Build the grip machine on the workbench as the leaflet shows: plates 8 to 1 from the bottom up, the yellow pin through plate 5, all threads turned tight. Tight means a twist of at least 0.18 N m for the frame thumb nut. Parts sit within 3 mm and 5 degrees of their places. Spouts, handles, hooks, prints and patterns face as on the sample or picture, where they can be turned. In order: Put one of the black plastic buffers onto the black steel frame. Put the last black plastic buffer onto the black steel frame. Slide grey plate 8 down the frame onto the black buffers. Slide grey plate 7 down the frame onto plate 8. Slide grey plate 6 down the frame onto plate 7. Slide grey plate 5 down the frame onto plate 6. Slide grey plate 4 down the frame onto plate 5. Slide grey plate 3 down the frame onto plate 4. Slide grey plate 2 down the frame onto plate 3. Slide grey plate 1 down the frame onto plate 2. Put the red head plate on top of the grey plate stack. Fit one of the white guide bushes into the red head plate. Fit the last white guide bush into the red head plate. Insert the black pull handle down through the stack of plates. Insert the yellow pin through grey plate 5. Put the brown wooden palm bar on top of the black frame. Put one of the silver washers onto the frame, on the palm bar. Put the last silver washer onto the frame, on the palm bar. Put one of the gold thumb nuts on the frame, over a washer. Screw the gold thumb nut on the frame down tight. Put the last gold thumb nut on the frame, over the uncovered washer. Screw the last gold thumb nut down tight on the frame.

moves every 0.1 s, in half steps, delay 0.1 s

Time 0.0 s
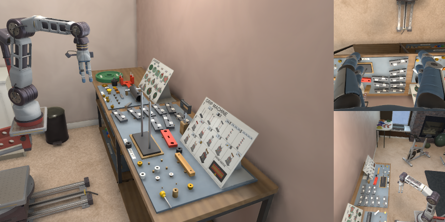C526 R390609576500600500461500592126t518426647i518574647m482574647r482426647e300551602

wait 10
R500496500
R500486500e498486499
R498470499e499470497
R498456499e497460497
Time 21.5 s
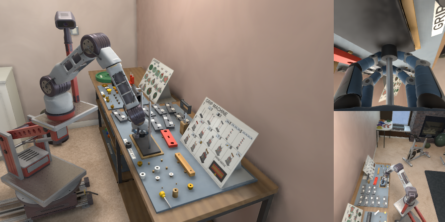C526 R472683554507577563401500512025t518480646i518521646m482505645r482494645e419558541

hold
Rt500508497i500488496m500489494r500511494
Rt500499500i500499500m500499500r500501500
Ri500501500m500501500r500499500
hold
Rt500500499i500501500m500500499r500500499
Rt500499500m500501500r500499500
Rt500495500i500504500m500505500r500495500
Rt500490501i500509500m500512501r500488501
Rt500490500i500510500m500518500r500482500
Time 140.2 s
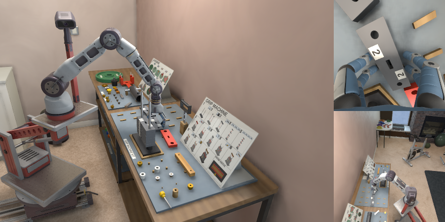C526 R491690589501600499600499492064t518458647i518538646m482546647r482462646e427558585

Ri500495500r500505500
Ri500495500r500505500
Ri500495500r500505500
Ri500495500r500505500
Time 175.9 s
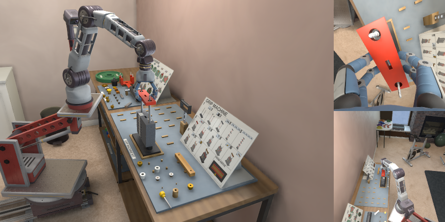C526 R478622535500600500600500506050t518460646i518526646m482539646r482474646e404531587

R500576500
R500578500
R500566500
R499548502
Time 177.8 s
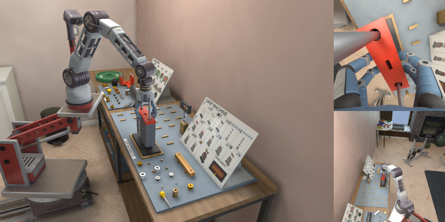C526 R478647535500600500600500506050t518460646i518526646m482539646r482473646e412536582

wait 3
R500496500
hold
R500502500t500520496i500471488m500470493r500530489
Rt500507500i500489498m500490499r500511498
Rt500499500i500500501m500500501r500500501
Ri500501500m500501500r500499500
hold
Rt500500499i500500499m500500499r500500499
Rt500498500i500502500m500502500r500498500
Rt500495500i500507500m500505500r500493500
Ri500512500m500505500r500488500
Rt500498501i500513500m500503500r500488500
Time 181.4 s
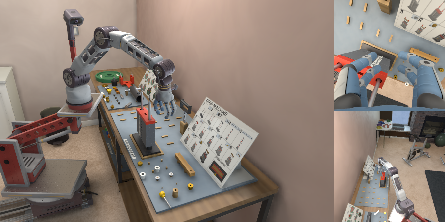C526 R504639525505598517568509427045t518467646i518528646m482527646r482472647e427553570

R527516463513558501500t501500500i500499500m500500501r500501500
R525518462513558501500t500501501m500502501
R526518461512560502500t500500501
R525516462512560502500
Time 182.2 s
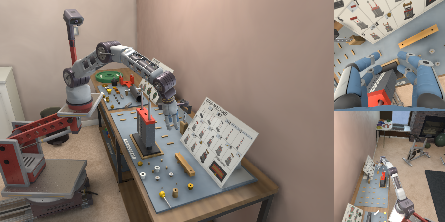C526 R515645510521595523489526404038t518473646i518526646m482527647r482474646e431569557

R511518466516558504500
R505518465517558506500
R498522467519558507500
R491522467522556509500
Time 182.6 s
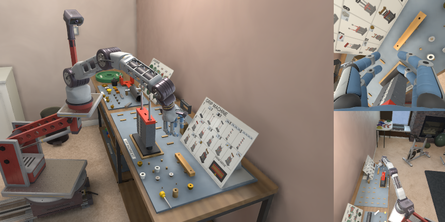C526 R517649503527593524454534418038t518473646i518526646m482527647r482474646e432577552

R487522467524556509500
R480524469526554510500
R475522471526554510500
R470524471528554511500
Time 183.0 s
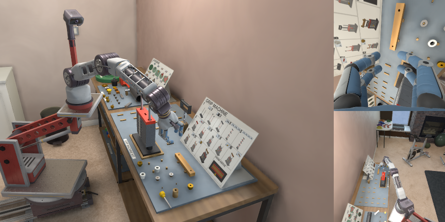C526 R515654496531591528424542450038t518473646i518526646m482527647r482474646e430582546

R468524471530552511500
R466526470530552511500
R468524471530552511500
R466526472530552511500
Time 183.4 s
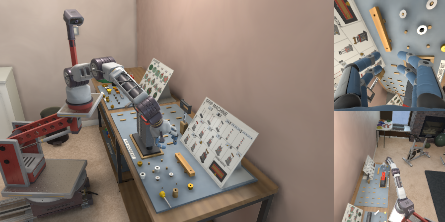C526 R507659490537586534408540497038t518473646i518526646m482527647r482474646e426586540

R468526473530552511500
R466522472528552511500
R468524473528552511500
R466524472530552511500
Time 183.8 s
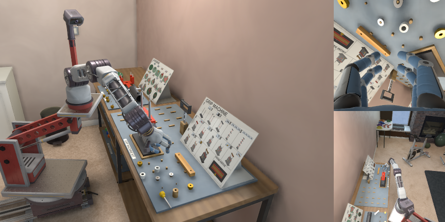C526 R501664484544582537413529539038t518473646i518526646m482527647r482474646e421588535

R468526473530552511500
R468524473530550511500
R469522475528548511500
R474518479521538508500
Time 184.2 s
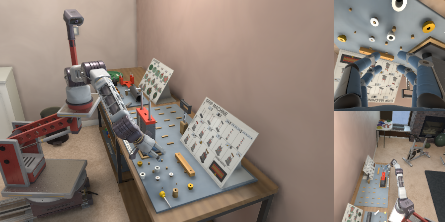C526 R494669478551578537432510573038t518473646i518526646m482527647r482474646e416589531

R482512487515528506500
R492508493
hold
R502500501500500500500
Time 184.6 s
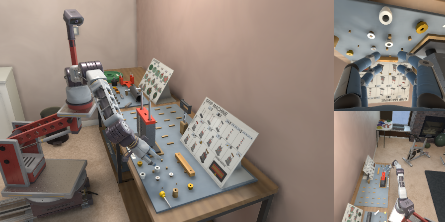C526 R491671476554576535446500584038t518473646i518526646m482527647r482474646e413589530

hold
R500502500
R507514505
R514528509
R520542514
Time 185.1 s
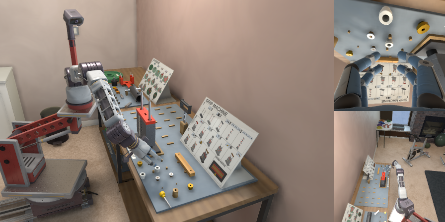C526 R492673476554576535446500584038t518473646i518526646m482527647r482474646e413590530

R523548513
R521544512
R517536511
R514526508
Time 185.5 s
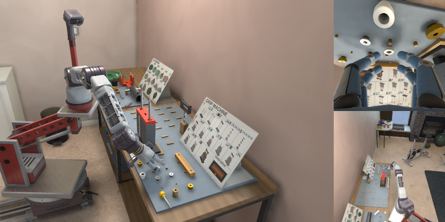C526 R496682479554576535446500584038t518473646i518526646m482527647r482474646e416595530

R510522506
R505512504
hold
hold
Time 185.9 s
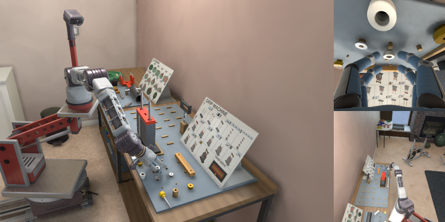C526 R498686480554576535446500584038t518473646i518526646m482527647r482474646e418598530

Rt500501500i500499500m500498500r500501500
Rt500505500i500496500m500495500r500505500
hold
Rt500505500i500496500m500495500r500505500
Rt500505500i500496500m500495500r500505500
Rt500505500i500496500m500495500r500505500
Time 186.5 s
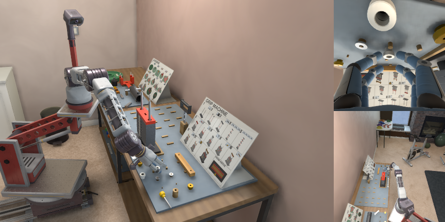C526 R498686480554576535446500584030t518478646i518523646m482522647r482478646e418598530

Rt500505500i500496500m500495500r500505500
Rt500505500i500496500m500495500r500505500
Rt500499500i500501500m500495500r500505500
Rm500495500r500505500
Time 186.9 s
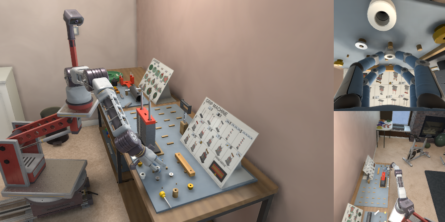C526 R498686480554576535446500584023t518482647i518521647m482517647r482484646e418598530

Rm500495500r500505500
Rm500495500r500505500
Rm500495500r500505500
Rm500494500r500505500
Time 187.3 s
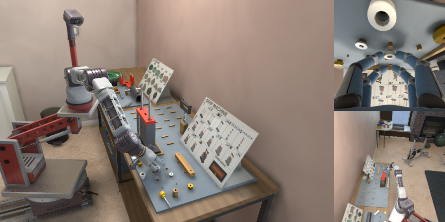C526 R498686480554576535446500584025t518480647i518521647m482511647r482489647e418598530

Rm500494500r500505500
Rt500504499i500495499m500495498r500504498
Rt500511496i500485495m500487493r500513493
Rt500503500i500497500m500498499r500503499
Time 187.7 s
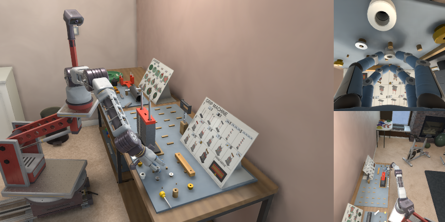C526 R498686480554576535446500584024t518481647i518521647m482506647r482493647e418598530

Rt500504499i500493498m500491497r500509497
Rt500511496i500484494m500482491r500517492
Rt500517492i500475489m500474485r500525486
Rt500516493i500476490
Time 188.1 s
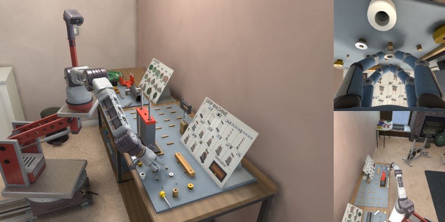C526 R498686480554576535446500584022t518482647i518520647m482506647r482494646e418598530

Rt500516493i500476490
hold
hold
R500478500
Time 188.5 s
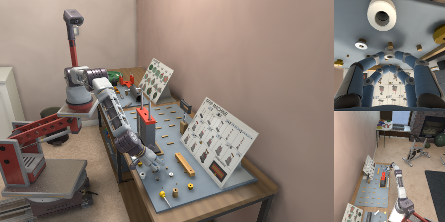C526 R498686480554576535446500584019t518484646i518519646m482505646r482495646e418598530

R499454502
R495426513499496502500
R493414525501492503500
R489400534500490500500
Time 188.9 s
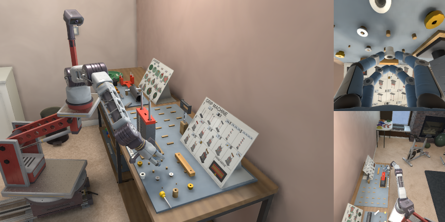C526 R498675482553577536444500583019t518484646i518519646m482505646r482495646e417591531

R485398539500488500500
R484394543499486502500
R486396542499486502500
R486396542500486500500
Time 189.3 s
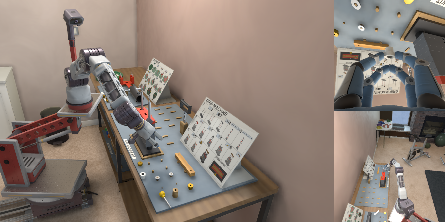C526 R494654490550577540437500578019t518484646i518519646m482505646r482495646e414575538

R486396542502486501500
R486396542502486501500
R486396542499486502500
R486396542500486500500
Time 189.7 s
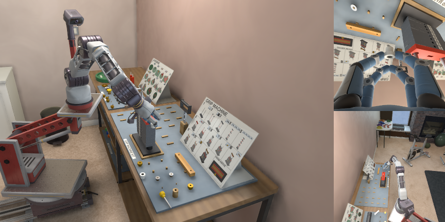C526 R491632499546577544430500572019t518484646i518519646m482505646r482495646e411561546

R486396542502486501500
R486396542502486501500
R485398544502486501500
R482404553502486501500
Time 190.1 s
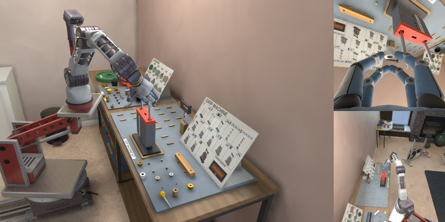C526 R488610508541578548424500565019t518484646i518519646m482505646r482495646e408552553

R478414562503486499500
R472434579503486499500
R467460592503486499500
R464484604503486499500
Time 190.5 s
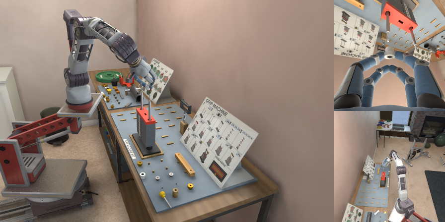C526 R484595520537577552418500558019t518484646i518519646m482505646r482495646e404542562

R464500606503486499500
R464510604503486499500
R466514594501486498500
R475526565
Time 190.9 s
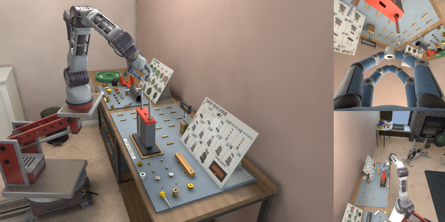C526 R475594545532575557413500548019t518484646i518519646m482505646r482495646e396531577

R486534535500496500500
R496528511501498503500
hold
R500500500
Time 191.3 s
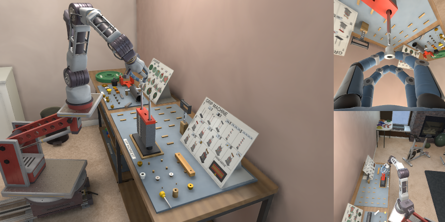C526 R472600552530575559411500546019t518484646i518519646m482505646r482495646e393528583

hold
R500502500
R500510500
R500522500
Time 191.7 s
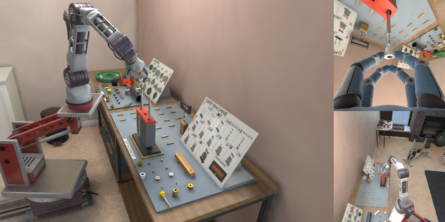C526 R472600552530575559411499546019t518484646i518519646m482505646r482495646e393528583

R502534501
R500542500
R500544500
R500544500
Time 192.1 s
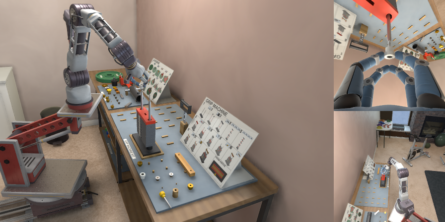C526 R472607552530575559411499546019t518484646i518519646m482505646r482495646e394529581

R500544500
R500546500
R500556500
R500568500
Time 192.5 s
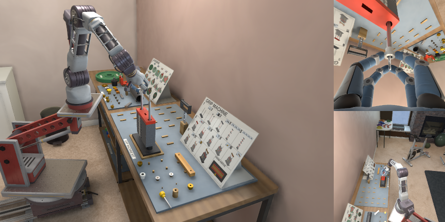C526 R473617552530575559411499546019t518484646i518519646m482505646r482495646e396530579

R498570499499500502500
R499566497500500504500
R501556498502500507500
R500546500501500509500
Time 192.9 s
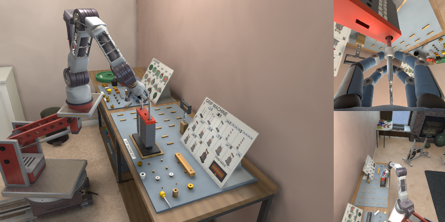C526 R473629552529575559411498545019t518483646i518518646m482505646r482495646e400534575

R498532499
R498522499t500512495i500482493m500481490r500519490
R498512499t500504498i500494498m500493497r500507497
Rt501500500i500501500m500501500r500499500
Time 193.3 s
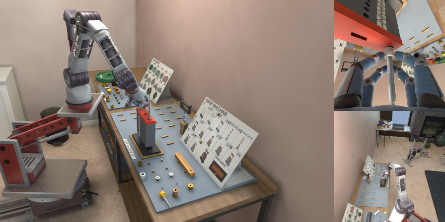C526 R473637552526576559411495545020t518483646i518518646m482505646r482495646e403536572

Rt500499500
Ri500501500r500499500
Ri500501500m500500499
Rt500498500i500503500m500502500r500498500
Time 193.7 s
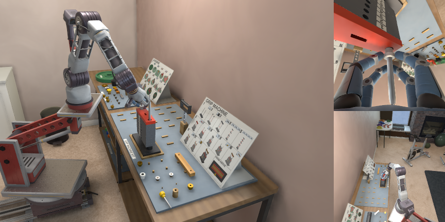C526 R473637552526576559411495545024t518481646i518520646m482507647r482492647e404537572

Rt500493500i500507500m500508500r500492500
Rt501491500m500512500r500488500
Rt500495500i500504500m500514500r500487500
Rt500499500i500501500
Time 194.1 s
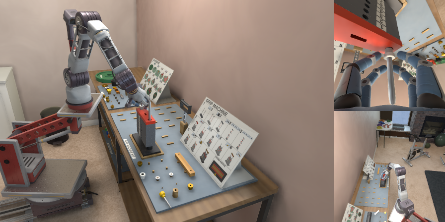C526 R473637552526576559411495545037t518474646i518526646m482515647r482485647e404537572

Rt500502500i500498500
Rt500503500
Rt500503500i500497500r500499500
hold
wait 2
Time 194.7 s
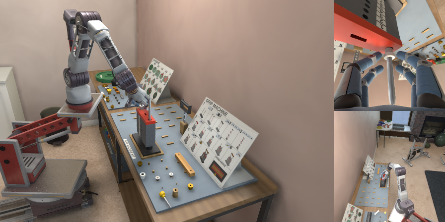C526 R473637552526576559411495545031t518477646i518523646m482523647r482478647e404537572

R500498500499500497500
R499496502500500496500
R499496502498500493500
R499496502498500493500
hold
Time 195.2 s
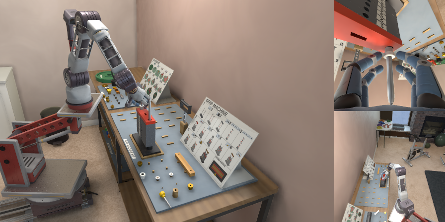C526 R473637552528576559411497545031t518477646i518523646m482523647r482477647e403536572

hold
hold
Rt500503500i500497500m500496500r500504500
Rt500504500i500496500m500495500r500505500
Rt500504500i500496500m500495500r500505500
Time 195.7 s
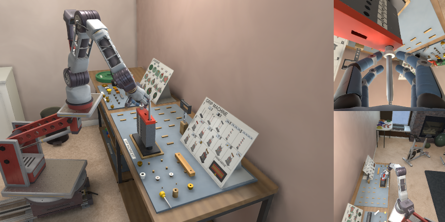C526 R473636552529576558411499546028t518478646i518522646m482521647r482479647e402535573

Rt500504500i500496500m500495500r500505500
Rt500504500i500496500m500495500r500505500
Rt500499500i500501500m500495500r500505500
Ri500501500m500494500r500506500
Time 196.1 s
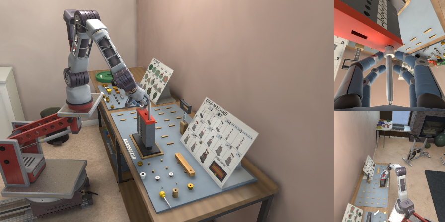C526 R473636552529576558411499546022t518481647i518519647m482515647r482485647e402535573

Rm500494500r500506500
Rm500494500r500506500
Rm500494500r500506500
Rm500494500r500506500
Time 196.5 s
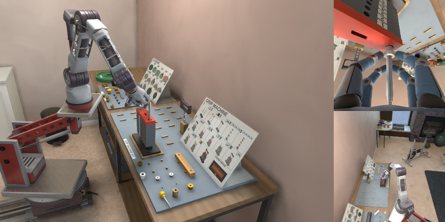C526 R473636552529576559411499546025t518480646i518520647m482510647r482490647e402535573

Rt500507498i500490497m500491496r500509496
Rt500501500i500498500m500498499r500503499
Rm500497499r500503499
Rt500506498i500491497m500488495r500512495
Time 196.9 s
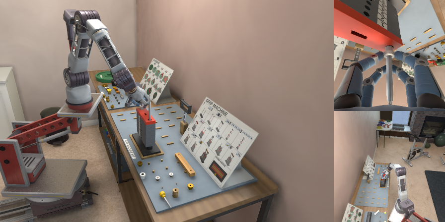C526 R473636552529576559411499546023t518481646i518519647m482507647r482494647e402535573

Rt500513495i500481492m500479489r500521489
Rt500517493i500476489m500474485r500526485
hold
hold
